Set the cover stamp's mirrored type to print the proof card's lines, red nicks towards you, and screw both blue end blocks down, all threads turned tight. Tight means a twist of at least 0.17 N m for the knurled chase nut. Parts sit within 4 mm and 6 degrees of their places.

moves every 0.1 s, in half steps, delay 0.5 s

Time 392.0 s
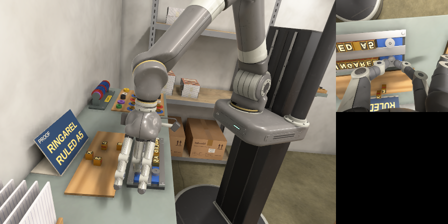C523 R491596382499600493501493400010t500482676i530623659m500515677r470623658e552460428

R498502498500390500500
R500508498500388498500
R500510500500406498500
R500508500500450500500
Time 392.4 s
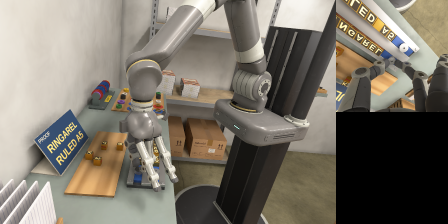C523 R491596382505600495572493431012t500481676i530623659m500517678r470625657e545462432

Rt500499500
R502506500500500500500
hold
R502506500500520500500t500499500
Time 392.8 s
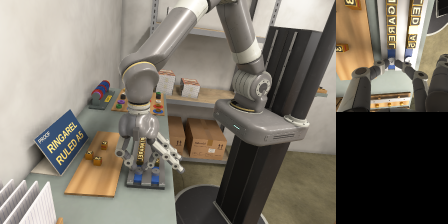C523 R491597382507600501599493508012t500481676i530622659m500517678r470625657e539465435

R502508500500564500500
R502508500500598500500e519492481
R502508500500610500500e523492479
R502508500500612500500e523492481
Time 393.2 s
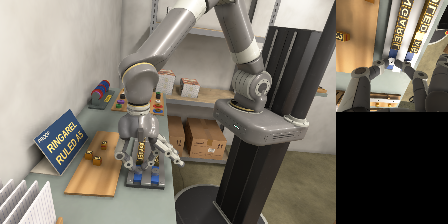C523 R491597382507600501597493521012t500481676i530622659m500517678r470625657e538465436

R502508500498612500500e523492481
R502508500500610500500i500502498m500499500e525492480
R502506500500606500500t500503499i500500499m500494498r500497503e526494478
R502508500500604500500t500504499i500497502m500493498r500493506
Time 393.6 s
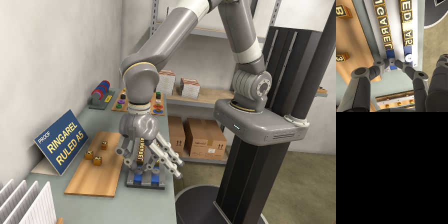C523 R491597382506600498595493470013t500481676i530622659m500517678r470625657e540464434

R502508500500604500500i500496503r500493506
R500506498498602500500t500504499i500497502r500493506
R500508498498602500500r500493505
R500508498500604500500i500501499
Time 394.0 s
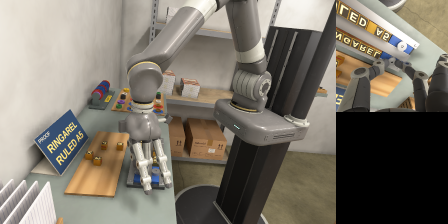C523 R491598382503600494542493409013t500481676i530622660m500517678r470625657e546462430

R500506498500604500500
R500508498500604500500r500495503e533508457
R500508498500602500500i500504497r500494504
R500508498500604500500
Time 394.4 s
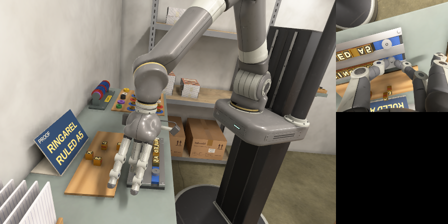C523 R491598382497600493466493406012t500481675i530612668m500516677r470617664e552461426

R500508500500606500500r500496502
R500508500500610500500
R498508498502616500500
R498508500502618500500
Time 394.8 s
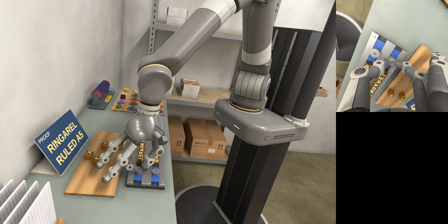C523 R491598382494600497410493458011t500481675i530609669m500516677r470610668e559461418

R498508500500618500500e527536441
R498506500500618502500
R498506500502618502500
R498508502500618500500
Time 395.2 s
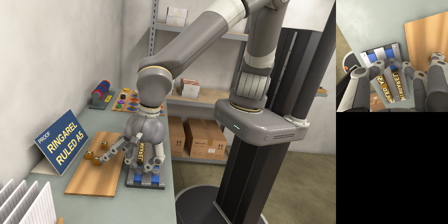C523 R491598382494600502407493537011t500481675i530609669m500516677r470605671e565464409

R498508502500618500500
R500506502500618500500
R500504502500618500500
R500500500t500502499i500502499m500497499
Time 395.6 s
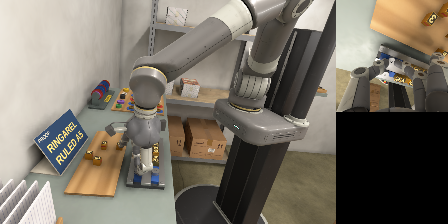C523 R491598381498600507471493595011t500481675i530609669m500516677r470605671e571471397

R500494500500470500500t500501500i500501500m500501500
R500492500500406500500t500499500m500502500
R500494500500388500500
R500498500500384500500
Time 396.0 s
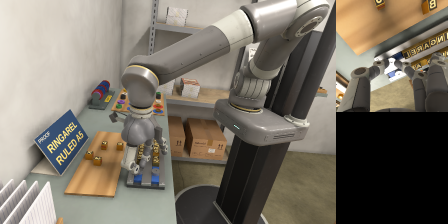C523 R491598381504600506556493583011t500481675i530609669m500516677r470605671e574480387

R502500500500384502500i500503498m500501500r500504498
R502498500500386502500t500499500i500508494m500501500r500511493
R500498500500386500500i500511491r500513491
R500500500500386498500i500510492r500512492
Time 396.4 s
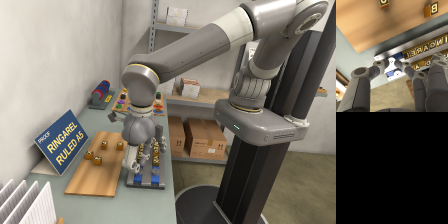C523 R491597382503600507530493595012t500481675i530609669m500516677r470605671e574479389

R500500502500390500500i500509492m500501501r500509493
R502498502498392500500i500509492r500506495e481476544
R502498500498394500500i500505496
R500500502500396500500t500499500i500503497r500502498
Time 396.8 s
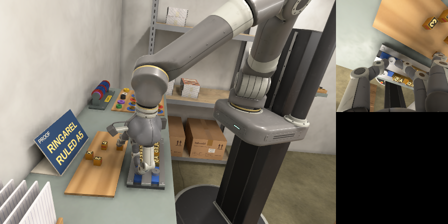C523 R491596382496600506444492582015t500480675i530613667m500518677r470612667e571470399

R500500502500400500500i500505496
R500500502500402500500t500502501m500498500r500501499
R500500502500400500500t500502500i500502498m500495499r500500501
R498500500500400500500i500501499m500498500r500501500
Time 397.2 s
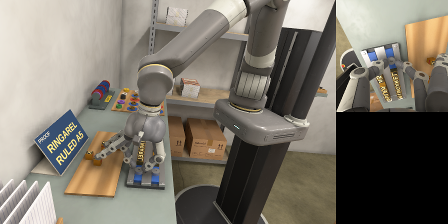C523 R491596382493600501401493511016t500479675i530619662m500519678r470623658e565464410

R498500502500400498500t500502499m500496499r500499501
R500500502500400498500t500501500m500501500r500500499
R498500500500402500500r500501499
R500500500500402500500r500501499
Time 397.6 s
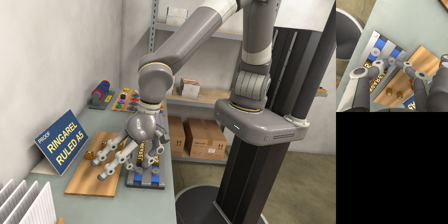C523 R491596382494600496422492437015t500479676i530624658m500518678r470624657e559461419

R500500500500400500500e475506516
R498500500500398500500
R498500500500396500500
R500500500500394498500
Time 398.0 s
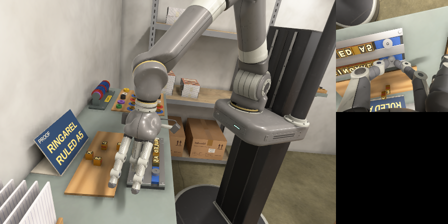C523 R491596382499600493489493401011t500481675i530624657m500516678r470624657e553460426

R500500500500392498500
R500504500500390500500
R498510498500388500500e477514505
R498510498500422500500
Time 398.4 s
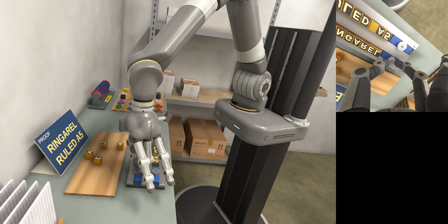C523 R491596382504600495563493422012t500481676i530624657m500517678r470625656e547461430

R500506500500470500500
hold
R502504500m500499500
hold
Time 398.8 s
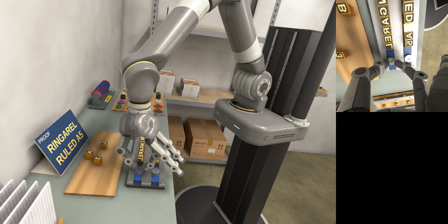C523 R491597382507600500600493496012t500481676i530624657m500517678r470625656e541464434

R502504500500534500500
R502506502500582500500
R502508502500606498500
R502506500500612498500
R502506500500612500500
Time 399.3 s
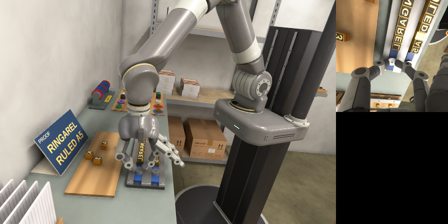C523 R491597381507600501597493521013t500481676i530624657m500517678r470625656e539465434

R504506501500610500500
R504506501500608500500m500498501e530492476
R502506500500606500500
R502506500500604500500
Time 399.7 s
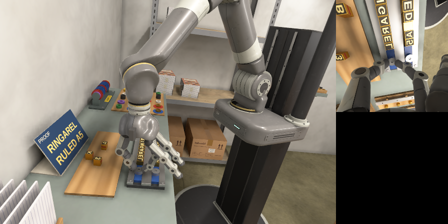C523 R491598382507600498596493472013t500481676i530624657m500517678r470625656e541464433

R502506500500604500500m500499500
R502506500500602500500
R502506498500602500500
R502506498500604500500e532504460
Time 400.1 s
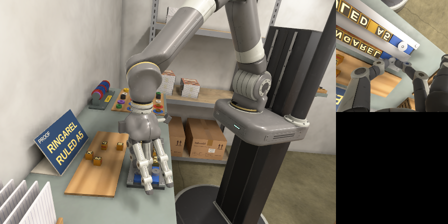C523 R491598382503600494544493410013t500481676i530624657m500517678r470625656e547462429

R502506498500604500500t500502501
R500506498500604500500m500499499
R500506498500602500500
R500506498500604502500t500502500
